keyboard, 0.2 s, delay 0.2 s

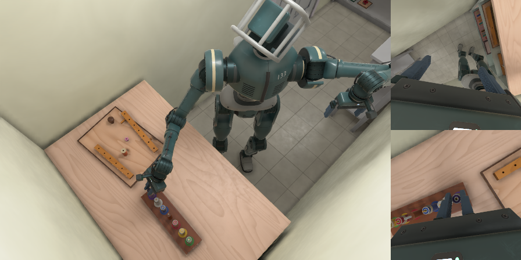R -232 1290 339, -43 87 -25, -52 0 86, 20. L 564 966 557, 0 100 0, -100 0 -3, 110. Base. Camera 1421, -1 89 45, 100 1 0

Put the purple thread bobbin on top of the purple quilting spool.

R> f10 x4
